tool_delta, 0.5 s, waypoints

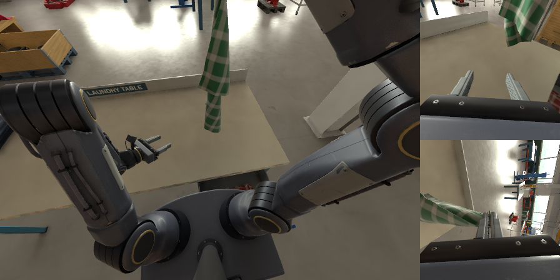R 7 64 466, -17 50 85, -10 -87 49, 4. L -222 566 351, 57 41 72, 79 0 -62, 65. Base. Head -12 57. Camera 1569, 0 84 54, 100 0 0

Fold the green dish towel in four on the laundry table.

R500499501501499500502 L500500501 E499499
